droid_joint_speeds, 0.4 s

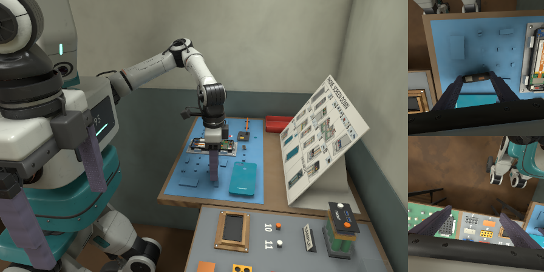R joints 10 134 22 108 -37 101 -152, 292 -330 285, 0 0 -100, 0 100 0, 128. L joints 113 35 -111 106 -74 78 -110, 435 144 32, 0 0 -100, -7 100 0, 71. Torso joints 247. Base. Camera 522 -583 568, -14 86 -49, 99 14 -3

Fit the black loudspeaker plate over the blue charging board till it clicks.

[0.00, 0.01, 0.00, -0.01, 0.00, 0.01, -0.01, 0.00, 0.22, 0.62, -0.10, 0.46, -0.03, 0.13, -0.26, 0.46, -0.004, 0.000, 0.000, 0.000]
